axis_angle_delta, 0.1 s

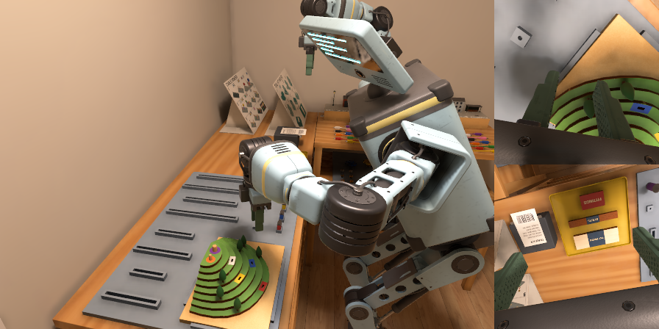R 352 -251 395, 0 0 -100, 0 100 0, 110. L 438 319 96, 1 0 -100, -42 91 0, 37. Base. Camera 288 1016 635, 21 -86 -46, -97 -23 -2

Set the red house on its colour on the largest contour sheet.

right position: 0.0 0.0 0.0
left position: -2.1 -3.2 -0.7; rotation: 0.00 0.00 -1.00 9.0
base: 0.0 0.0 0.0
